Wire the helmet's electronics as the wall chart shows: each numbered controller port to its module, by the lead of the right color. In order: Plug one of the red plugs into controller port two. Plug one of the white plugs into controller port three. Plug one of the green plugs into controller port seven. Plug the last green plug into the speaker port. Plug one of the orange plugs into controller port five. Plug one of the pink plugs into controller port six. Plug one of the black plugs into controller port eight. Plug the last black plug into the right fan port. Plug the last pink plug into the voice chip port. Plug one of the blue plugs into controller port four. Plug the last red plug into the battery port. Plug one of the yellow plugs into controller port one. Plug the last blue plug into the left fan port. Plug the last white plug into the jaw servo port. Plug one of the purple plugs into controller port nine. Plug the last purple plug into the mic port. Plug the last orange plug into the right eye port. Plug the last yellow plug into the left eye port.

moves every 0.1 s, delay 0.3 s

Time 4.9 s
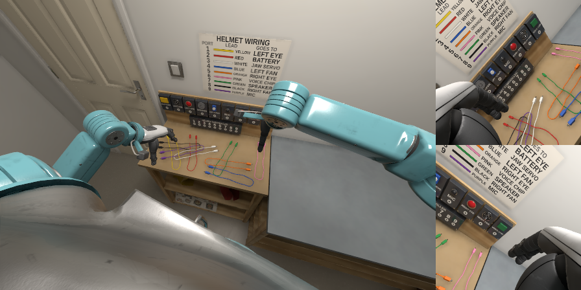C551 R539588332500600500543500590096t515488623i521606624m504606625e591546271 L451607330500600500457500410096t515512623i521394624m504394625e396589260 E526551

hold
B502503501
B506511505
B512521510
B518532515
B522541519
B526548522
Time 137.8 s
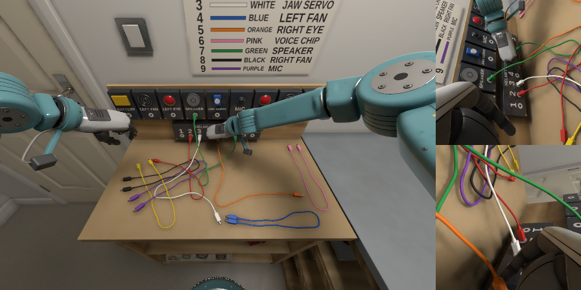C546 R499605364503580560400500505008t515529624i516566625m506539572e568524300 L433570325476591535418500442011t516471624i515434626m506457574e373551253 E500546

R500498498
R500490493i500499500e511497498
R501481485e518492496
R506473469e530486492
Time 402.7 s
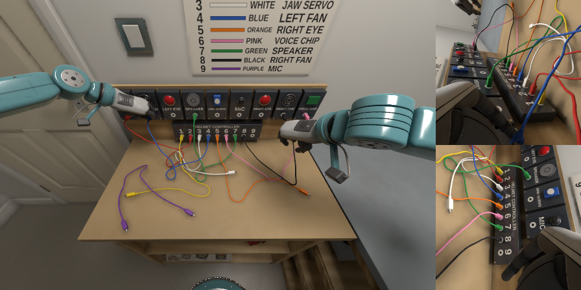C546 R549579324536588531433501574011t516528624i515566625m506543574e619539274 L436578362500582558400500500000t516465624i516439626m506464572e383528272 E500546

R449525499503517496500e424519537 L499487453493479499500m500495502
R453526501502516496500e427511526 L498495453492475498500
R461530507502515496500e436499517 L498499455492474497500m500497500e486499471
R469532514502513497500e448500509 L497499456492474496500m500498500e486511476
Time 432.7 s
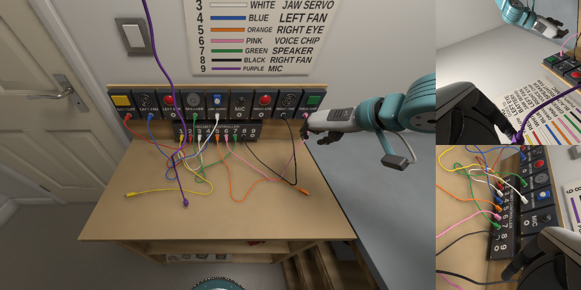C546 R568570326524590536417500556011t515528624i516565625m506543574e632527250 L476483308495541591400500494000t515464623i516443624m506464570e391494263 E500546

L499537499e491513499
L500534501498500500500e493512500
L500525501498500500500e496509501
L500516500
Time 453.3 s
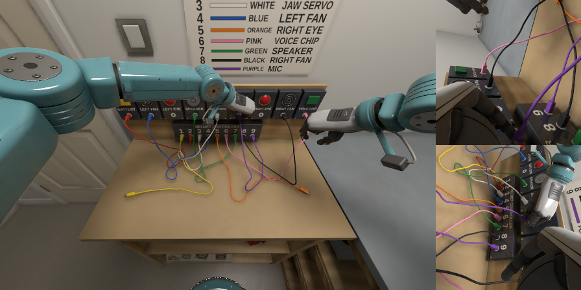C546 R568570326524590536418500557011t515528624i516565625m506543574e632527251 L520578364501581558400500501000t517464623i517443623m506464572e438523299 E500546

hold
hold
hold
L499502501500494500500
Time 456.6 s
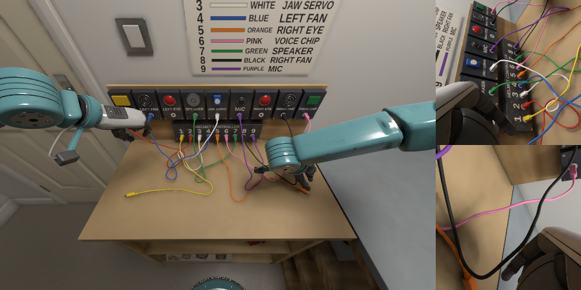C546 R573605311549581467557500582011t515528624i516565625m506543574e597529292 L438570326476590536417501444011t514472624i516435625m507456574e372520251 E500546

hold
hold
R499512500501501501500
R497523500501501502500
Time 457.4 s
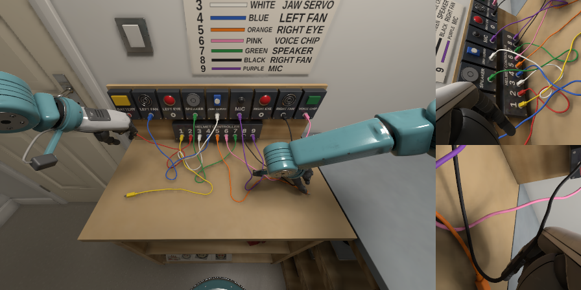C546 R572612311547582467558500582011t515528624i516565625m506543574e595533292 L433570325476591534419500442011t514472624i516435625m507456574e370521248 E500546

hold
R500501500500500501500
hold
hold
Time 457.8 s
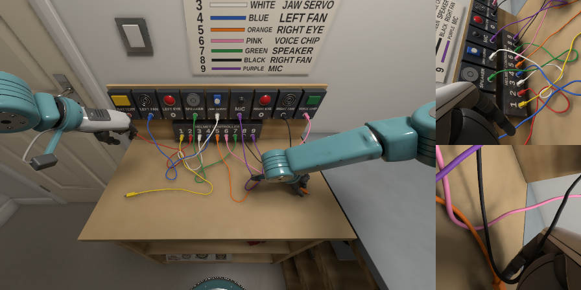C546 R572616311547582467558500582011t515528624i516565625m506543574e594536293 L433570325476591534419500442011t514472624i516435625m507456574e370521248 E500546

R500501500t501505500i500497500
R500502500
Rt500505500i500496500
Rt500505500i500495500
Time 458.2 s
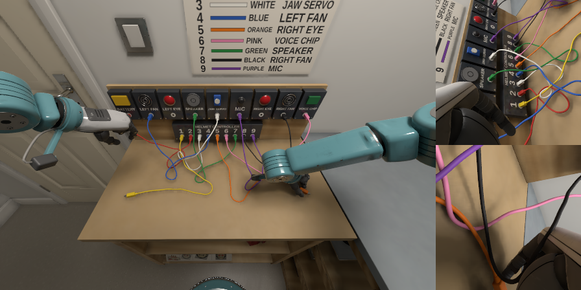C546 R572616311547582467558500582010t515529624i515565625m506543574e595536293 L433570325476591534419500442011t514472624i516435625m507456574e370521248 E500546

R500502499500500500500t501505500
R500502499t501505500i501494500
Rt500505500i501493500
Rt500505500i501492499
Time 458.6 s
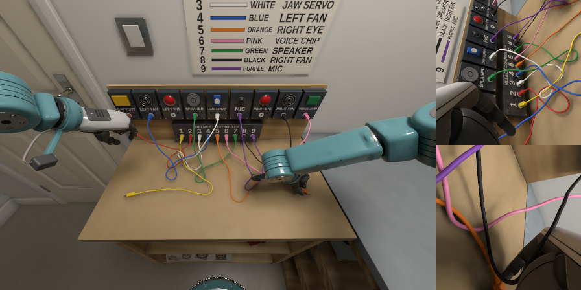C546 R572616312547582467558500582003t515535625i515564626m506543574e595536293 L433570325476591534419500442011t514472624i516435625m507456574e370521248 E500546

Rt500501500i501494499
Rt502513496i503483495m500500499
Rt503523490i505472489m500500497
Rt504530486i507466484
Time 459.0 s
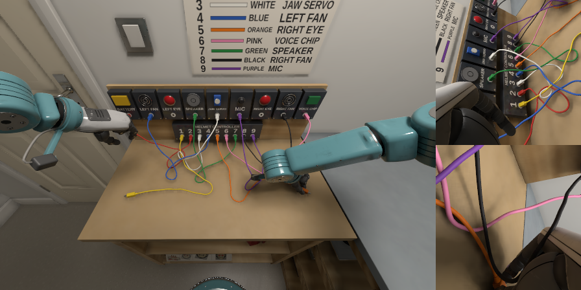C546 R572616312547582467558499582000t515537625i515562627m506543574e595536293 L433570325476591534419500442011t514472624i516435625m507456574e370521248 E500546

Rm500500497
Rm500500497
Rm499494498
Ri505473489
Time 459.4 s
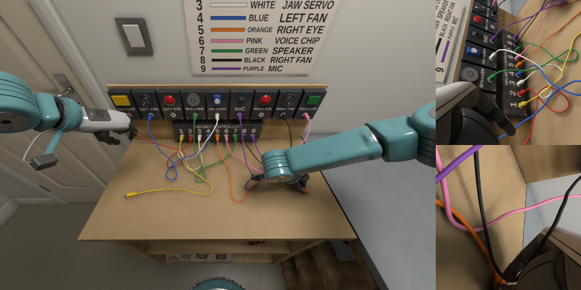C546 R572616312547582467558499582000t515540624i515560627m506544571e595536293 L433570325476591534419500442011t514472624i516435625m507456574e370521248 E500546

hold
Rm500497502
hold
hold
hold
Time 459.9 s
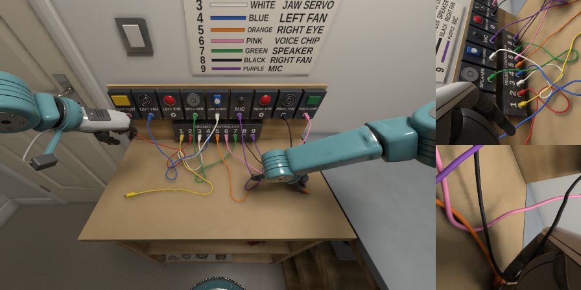C546 R572616312547582467558499582000t515541624i515561627m505538570e595536293 L433570325476591534419500442011t514472624i516435625m507456574e370521248 E500546

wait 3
R506500493e506496497
R511496488e511493494
R515492485e516492491
R514488485e517491490
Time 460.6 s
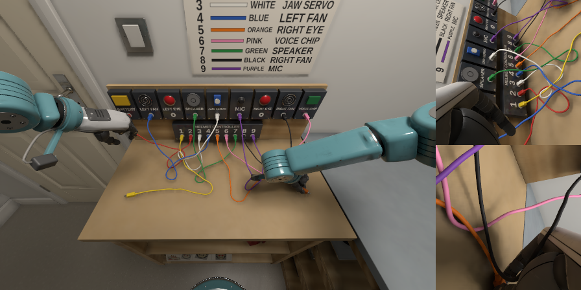C546 R572616311547582467558499582000t515541624i515561627m506536572e595535293 L433570325476591534419500442011t514472624i516435625m507456574e370521248 E500546

R502476488500499500500e511485493
R489463492500497501500e501478497
R478454499500491501500e490465501
R472451505500483500500e485457501
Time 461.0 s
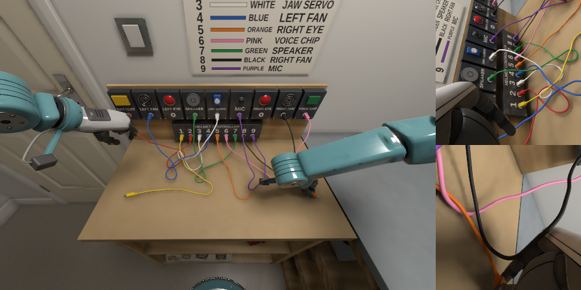C546 R578611305546582467558500582000t515541624i515561627m506536572e601531289 L433570325476591534419500442011t514472624i516435625m507456574e370521248 E500546

R466454514500474500500e484460500
R463460520500466500500
R465467523499461500500
R469471524500460500500
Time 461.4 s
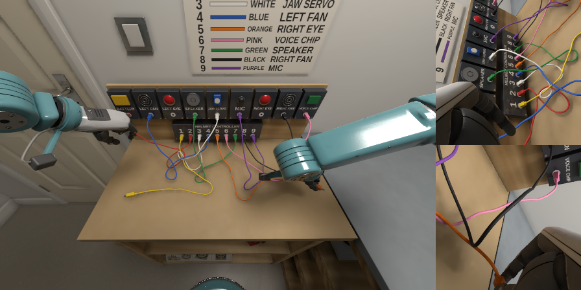C546 R568592306551583477541500591000t515541624i515561627m506536572e596515289 L433570325476591534419500442011t514472624i516435625m507456574e370521248 E500546

R476480523500459500500
R482487521500458499500
R486492521501458499500
R488494521501458500500
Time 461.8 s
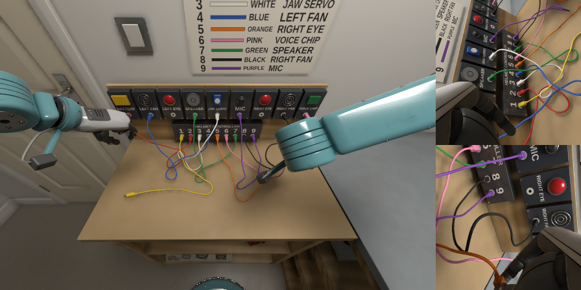C546 R554578317555583508485500599000t515541624i515561627m506536572e599507284 L433570324476591534419500442011t514472624i516435625m507456574e370521248 E500546

R490496522501458500500e533511473
R492498524501459500500e526509476
R494503527501461500500e518511484
R496508529501463500500e507503493
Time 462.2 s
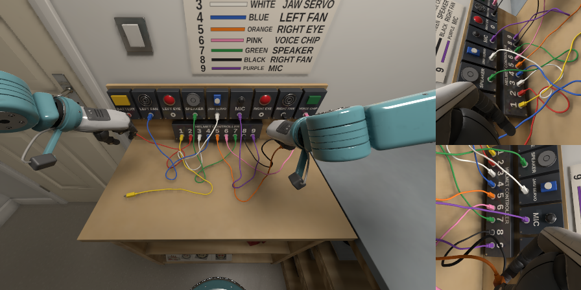C546 R547574327542581540430501572000t515541624i515561627m506536572e613510274 L433570324476591534419500442011t514472624i516435625m507456574e370521248 E500546

R498509526501470501500e497493500
R500505522501480501500e491490505
R501504520501486500500e492495507
R500504520501487500500e497510509
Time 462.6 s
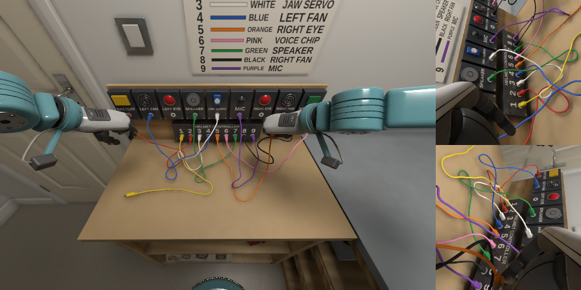C546 R542576340512580558402501519000t515541624i515561627m506536572e616510271 L433570325475591534419500442011t514472624i516435625m507456574e370521248 E500546

R500504519501487501500
R500504517501491501500
R500502516
R499501510500499500500 L500500500
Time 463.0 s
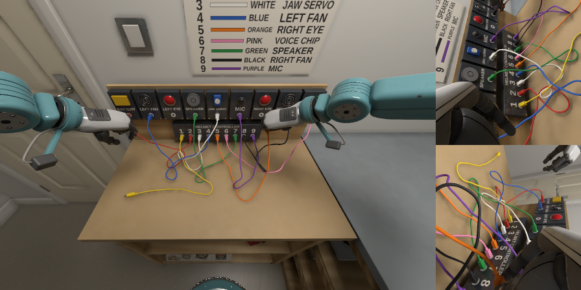C546 R542577347501580560400500502000t515541624i515561627m506536572e614515275 L433571325476591534419500442011t514472624i516435625m507456574e370521248 E500546

hold
hold
hold
hold
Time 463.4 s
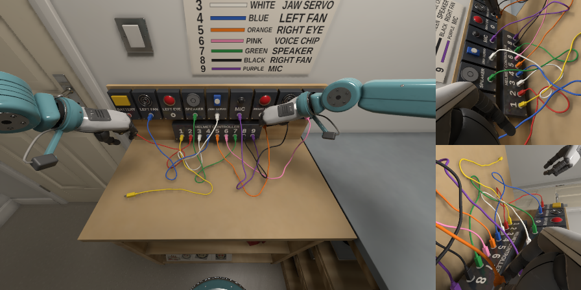C546 R541578353497580561400500496000t515541624i515561627m506536572e614519277 L433571325476591534419500442011t514472624i516435625m507456574e370521248 E500546

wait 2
R502499510497499499500
R503498518495498499500
R501499519
R500500515499500500500
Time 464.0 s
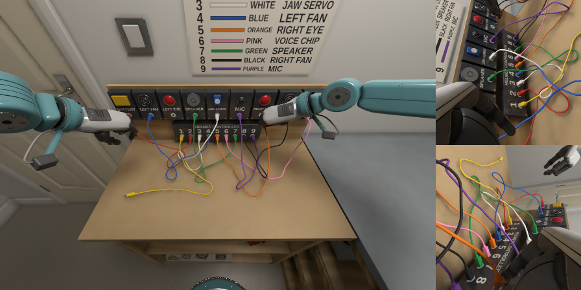C546 R542578354497580559400500495000t515541624i515561627m506536572e613520278 L433571325476591534419500442011t514472624i516435625m507456574e370521249 E500546

R500499511
R500500509
R500500508
R500500506
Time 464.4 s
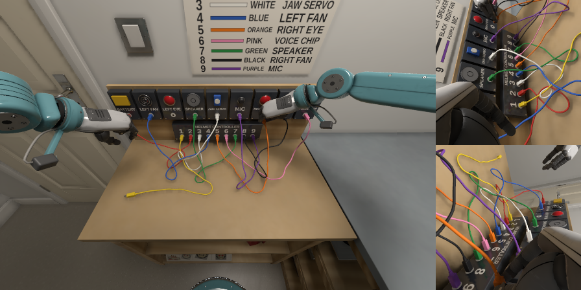C546 R542578360497582557400500494000t515541624i515561627m506536572e610523282 L433571325475591534419500442011t514472624i516435625m507456574e370521248 E500546

hold
R501500502
R501500502
hold
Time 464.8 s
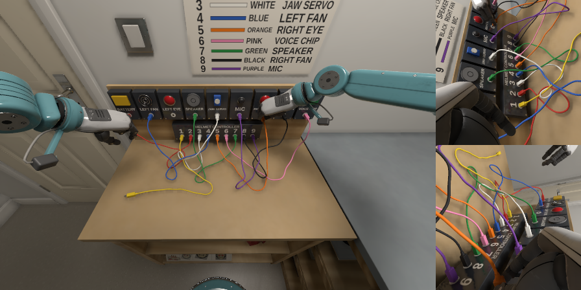C546 R542578363497582557400500494000t515541624i515561627m506536572e608524283 L433571325476591534419500442011t514472624i516435625m507456574e370521249 E500546

hold
R502500505500499500500
R503500507500498500500
R503500509
